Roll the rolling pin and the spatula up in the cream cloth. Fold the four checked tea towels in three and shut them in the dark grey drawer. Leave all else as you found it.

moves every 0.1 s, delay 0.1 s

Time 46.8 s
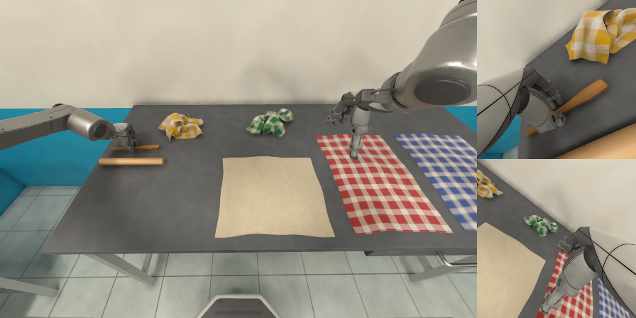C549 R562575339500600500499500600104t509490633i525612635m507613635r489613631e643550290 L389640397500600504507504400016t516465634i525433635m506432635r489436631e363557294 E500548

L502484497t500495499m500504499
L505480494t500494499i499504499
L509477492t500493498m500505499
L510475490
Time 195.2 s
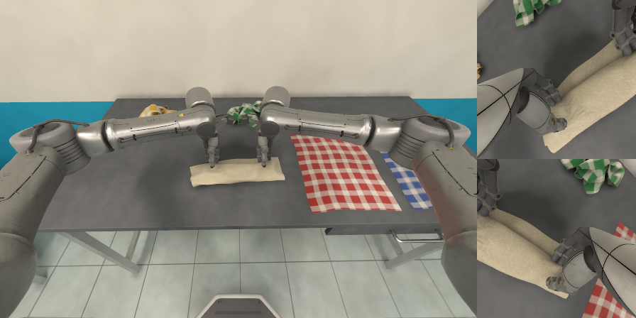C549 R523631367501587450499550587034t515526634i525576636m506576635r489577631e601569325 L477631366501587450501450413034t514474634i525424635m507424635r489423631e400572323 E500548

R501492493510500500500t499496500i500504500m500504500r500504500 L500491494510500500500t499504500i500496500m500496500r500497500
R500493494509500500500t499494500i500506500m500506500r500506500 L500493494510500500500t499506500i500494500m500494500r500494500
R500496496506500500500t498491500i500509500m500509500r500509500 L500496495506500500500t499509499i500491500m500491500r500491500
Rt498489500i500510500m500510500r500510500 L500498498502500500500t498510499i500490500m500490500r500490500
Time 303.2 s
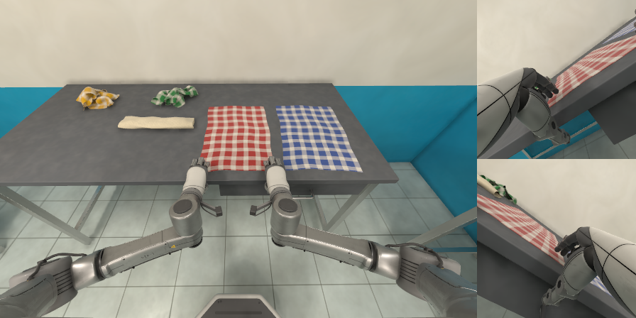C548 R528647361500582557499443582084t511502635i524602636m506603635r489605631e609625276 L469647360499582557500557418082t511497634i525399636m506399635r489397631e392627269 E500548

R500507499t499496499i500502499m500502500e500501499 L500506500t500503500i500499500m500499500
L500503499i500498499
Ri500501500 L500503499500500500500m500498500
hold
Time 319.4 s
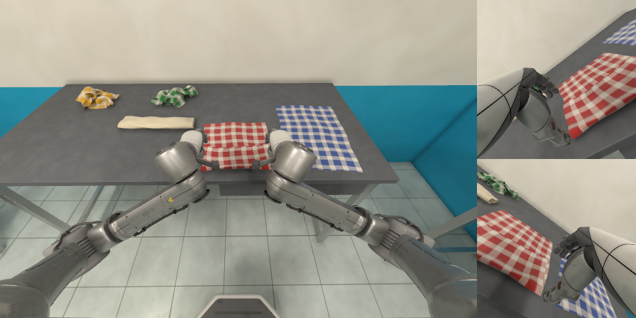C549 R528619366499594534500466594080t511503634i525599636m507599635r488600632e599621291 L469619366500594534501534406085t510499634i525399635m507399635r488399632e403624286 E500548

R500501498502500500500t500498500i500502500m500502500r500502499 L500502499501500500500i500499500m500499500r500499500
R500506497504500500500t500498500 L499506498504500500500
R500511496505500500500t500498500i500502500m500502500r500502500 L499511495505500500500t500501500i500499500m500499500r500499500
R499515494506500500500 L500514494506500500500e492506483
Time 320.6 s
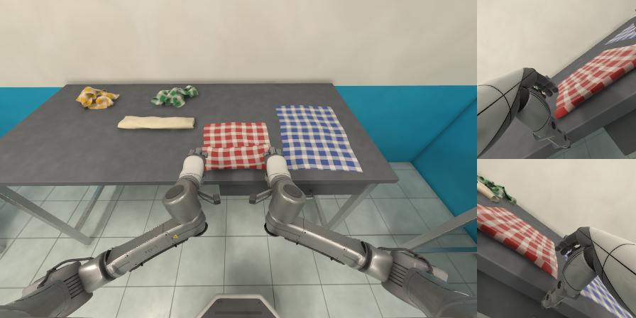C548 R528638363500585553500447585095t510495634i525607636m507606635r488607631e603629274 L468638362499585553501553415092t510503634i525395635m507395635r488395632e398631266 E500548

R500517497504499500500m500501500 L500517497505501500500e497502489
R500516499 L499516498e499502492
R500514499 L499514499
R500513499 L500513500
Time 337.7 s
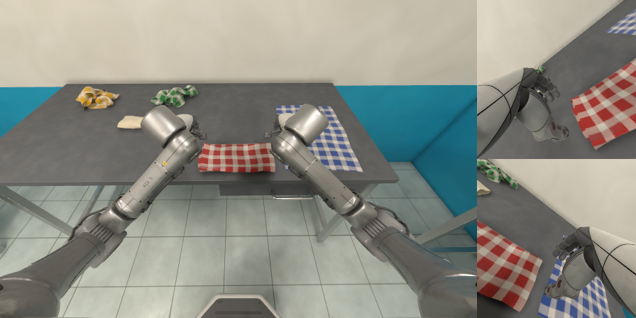C549 R537614375499598522499478598061t512512635i525589635m507590635r488590631e592622294 L460614374500598521501521402063t512489634i525410635m506410635r488409631e409624291 E500548

R514498464516500500500m500502500 L488498465516500500500t500502500i500498500m500498500r500498500
R511499471516500500500t499495500i500505500m500505500r500505500 L491499472516500500500t499504500i500496500m500496500r500496500
R507499480513500499500t499493500i500507500m500507500r500507500 L494499481514500500500t499506500i500494500m500493500r500494500
R504500490507500499500t498491500i500510500m500510500r500509500 L497500491t499509500i500491500m500491500r501491500
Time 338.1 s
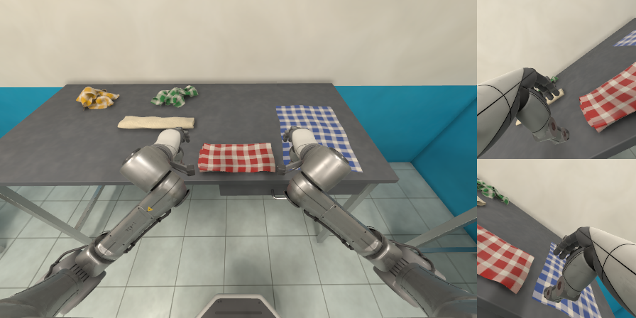C548 R543612361499589545500455589070t512508634i525594636m507594635r489595631e602630274 L455612361499589545501545411071t512493634i525406635m506406635r488405632e402632271 E500548

Rr500507500 Lm500493500
Lr500496500
hold
hold
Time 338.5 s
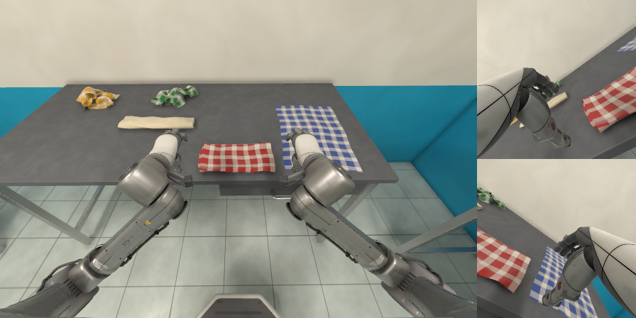C549 R544612359500586550499450586088t510499634i525604636m507603635r489604631e603631269 L454612359499587550501550413088t510501634i525397635m507397635r489396632e400633265 E500548

hold
L500498498
hold
hold
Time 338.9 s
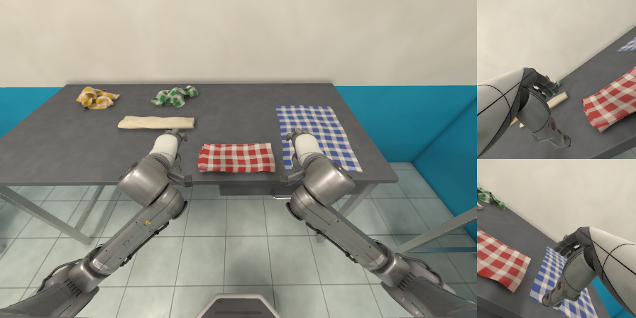C548 R544612359500586550499450586089t510499634i525604636m507604635r489604631e603631270 L454612359499587550501550413089t510502634i525397635m507396635r488396632e400633266 E500548

hold
B500498500
B500491500
B500480500
B500468500
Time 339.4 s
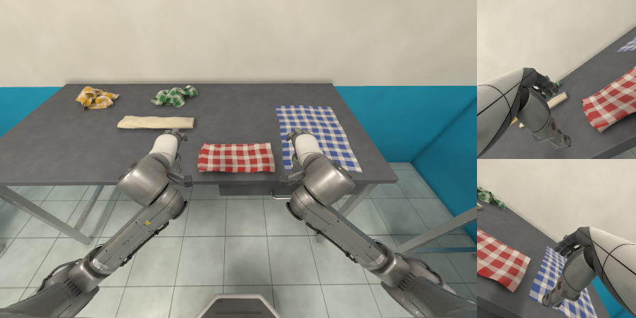C548 R544612359500586550499450586089t510499634i525604636m507604635r489604631e604631270 L454612358500587550501550413089t510502634i525397635m507396635r488396632e402633266 E500548

B500457499
R503500499 B500449499
L502499499 B499442499
B499438500
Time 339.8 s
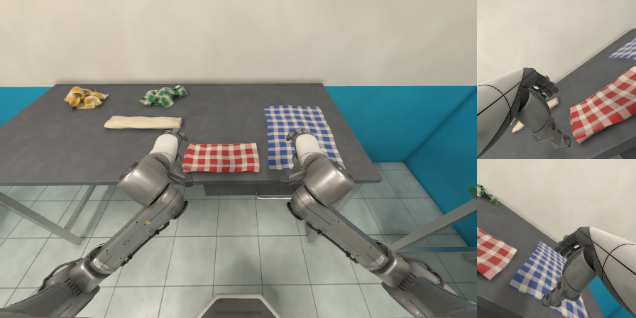C548 R545612359500586550499450586089t510499634i525604636m507604635r489604631e604631269 L454612358500587550501550413089t510502634i525397635m507396635r488396632e401633266 E500548

B500434500
B500433499
B499435499
B499439499
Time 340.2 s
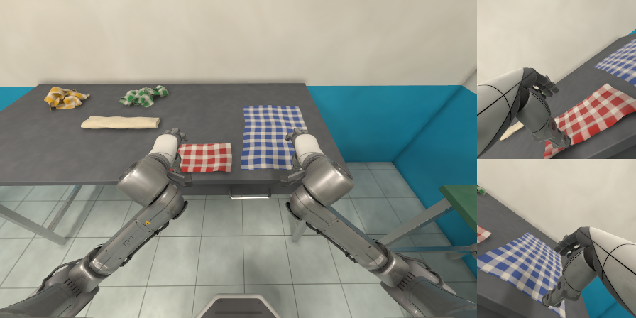C548 R544612359500586550499450586089t510499634i525604636m507604635r489604631e603631270 L454612358499587550501550413089t510502634i525397635m507396635r488396632e401633266 E500548

B500443499
B500451499
B500460500
B500470500
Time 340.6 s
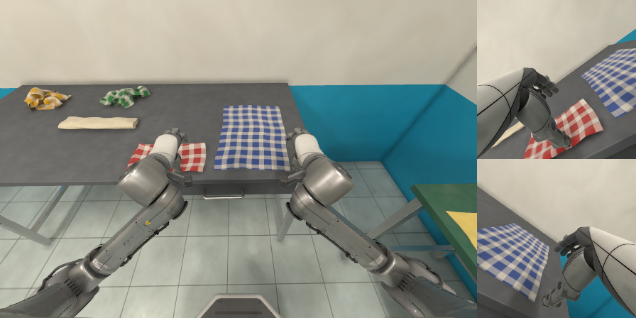C548 R544612359499586550500450586089t510499634i525604636m507604635r489604631e602631270 L454612358499587550501550413089t510502634i525397635m507396635r488396632e400633266 E500548

B500481500
B500492499
hold
hold
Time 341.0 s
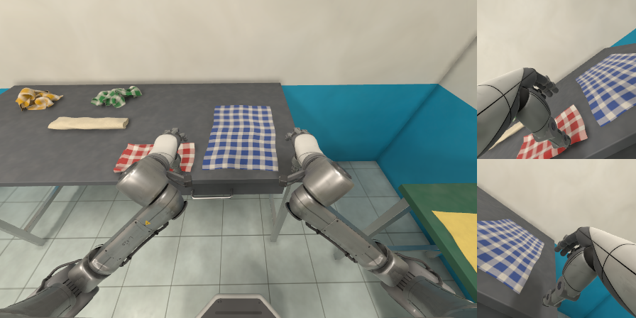C548 R543612359499586550499450586089t510499634i525604636m507604635r489604631e602631270 L453612358499587550501550413089t510502634i525397635m507396635r488396632e399633265 E500548

hold
hold
R498507500501500500500i500499500 L507507500501500500500t500501500i500499500m500499500
R493516501502500500500t500501500m500499500r500499500 L512517501502500500500i500498500r500499500
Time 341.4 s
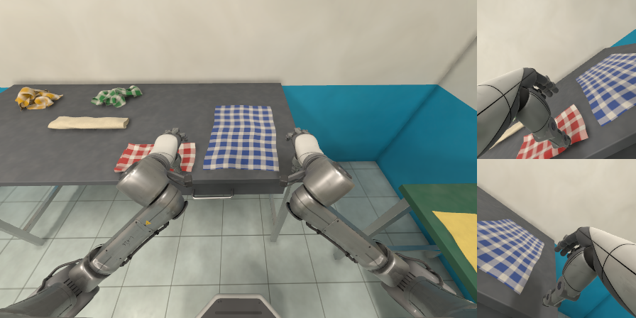C548 R544612359500586550499450586089t510499634i525604636m507604635r489604631e603631270 L454612358499587550501550413089t510502634i525397635m507396635r488396632e401633266 E500548

R489523502503499500500t500504500i500498500 L517525503502500500500t500501500m500499500
R487528502t500501500i500499500 L521529504503500500500t500501500i500499500m500498500r500498500
R486532502502500500500t500503500i500498500m500499500r500499500e491509485 L524533504503500500500t500501500i500499500e516510487
R487533503503500500500t500499500i500499500m500499500e491508485 L524535504502500500500t500501500i500499500r500498500e516509488
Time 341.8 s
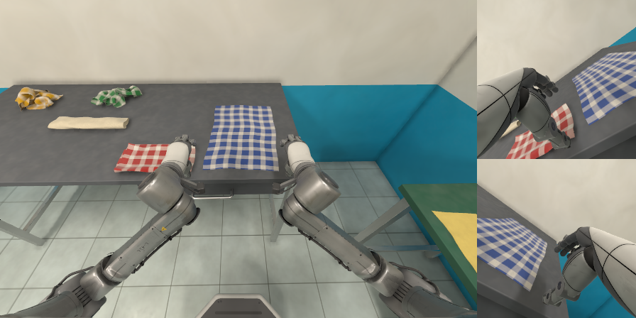C548 R540622361500585553499447585085t511501634i525602636m507603635r489603631e600634264 L461622360499585553501553415092t510503634i525395635m507395636r488395632e406637261 E500548

R487533503r500499500e491508485 L522534504502500500500t500501500e516508488
R488531502502499501500t500499500m500499500r500499500e491507486 L519532502503500499500t500501500i500499500m500499500e515507488
R491527501503499501500r500499500e494506487 L515528501503500499500t500501500e511506489
R494523500e496505489 L510525501502500500500e507504491
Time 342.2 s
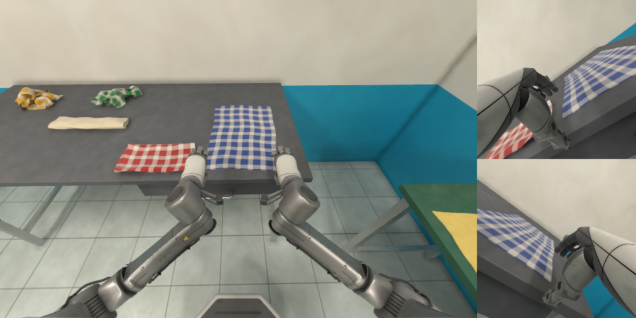C548 R534636362499583555499445583085t510501634i525601636m507602635r489602631e596638258 L470637362499583556501556417095t510504634i525393635m507394636r488393632e413641255 E500548

R497519500501500500500e497503492 L504520501
R500517499 L501516500
R500514499 L500514499
R500512499 L499512499
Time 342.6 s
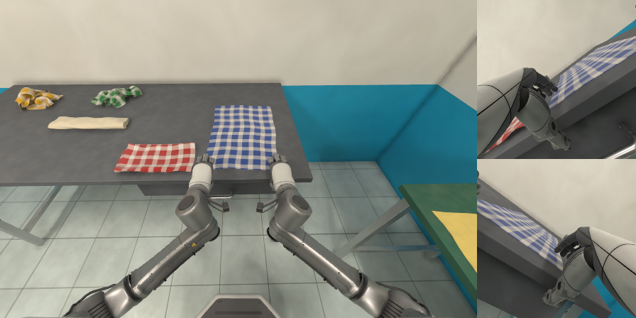C548 R533645363499582557499443582084t510501634i525601636m507601635r489602631e594639253 L473646363498582557501557418096t510505634i525393635m507393636r488393632e416642252 E500548

R500509499 L499509499
R500506499t500501500i500499500m500498500r500499500 L500506499501500500500t500498500i500502500m500501500r500501500
R500502499502500500500m500499500r500496500 L500503498502500500500t500497501m500501500r500504500
R500502498503500500500t500507501i500496501m500498500r500495500 L500501498503500500500t500491501i499507501m500503500r500506500
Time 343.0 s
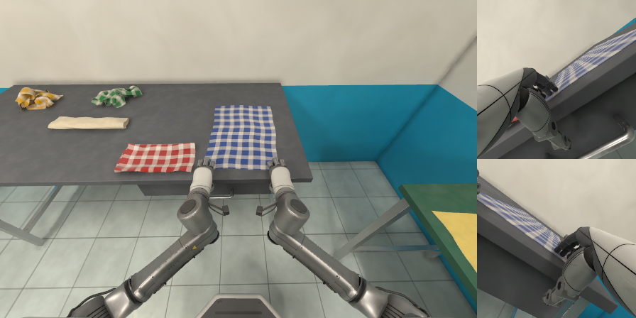C548 R533649363499582557499443582084t510501634i525601635m507602635r489601631e594640252 L473650363498582558501558418096t510504634i525392635m507392635r488393632e416643250 E500548

R500501497504500500500t500502500i500497500m500497500r500498500 L500501497503500500500t500498500i500505501r500501500
R500500496504500500500t500503500i500495500m500495500r500497500 L500501496503500500500t500499499i500506500m500505500r500502500
R500500496504500500500 L500500495504500500500t500500499i500506500m500505500r500502500
R500500496504500500500t500502500i500495500m500495500r500496500 L500500494504500500500t500497499i500507500m500505500r500504500
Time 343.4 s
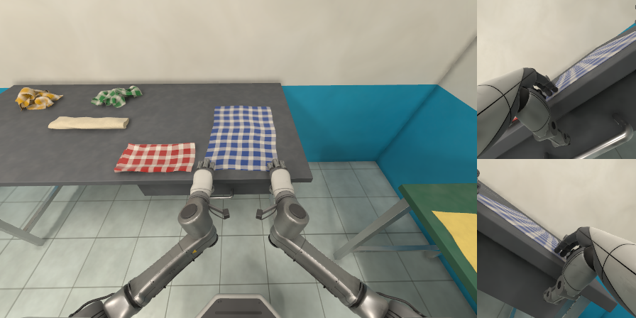C548 R533650362499578562498438578079t511505634i525600635m507600635r489597631e593641248 L473650362498579562501562421089t510500634i525395635m507394635r488397632e416643248 E500548

R500500496504500500500t500503500i500495500m500495500 L500500495504500500500t501496500i500506501m500505500r500504500
R500500496503500501500i500495500m500495500r500496500 L499500495503500499500t501495500i500507500m500505500r500504500
R500500496503500500500t500503500i500494500m500495500 L500500495503500499500t501496500i500506500m500505500r500504500
R500500496504500500500t500503500i500494500m500495500r500496500 L500500496504500500500t501495500i500506500m500505500r500504500
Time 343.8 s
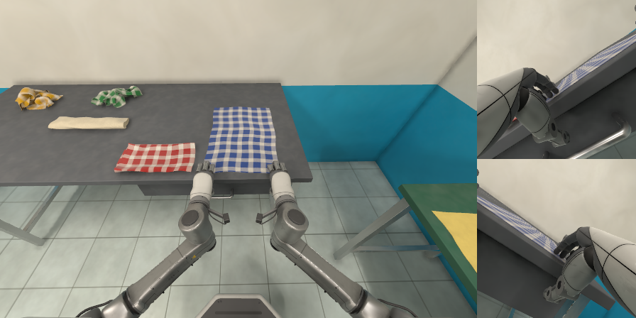C548 R533649361499575566499434575072t511507634i525595635m507596635r489593631e593641245 L473650360499575566501566425080t511496634i525400635m507400635r489402632e416643244 E500548

R500500496504500500500i500494500m500495500 L500500496504500500500i500506500m500505500r500504500
R501500496504500500500t500503500i500494500m500495500r500496500 L500500496504500500500t501496500i500507500m500505500r500504500
R501499496504500500500t501503500m500495500 L500499496504500500500t501496500m500505500r500504500
R500499497504500500500i500495500m500495500r500496500 L500499496504501500500t501495500i500507500m500505500r500505500
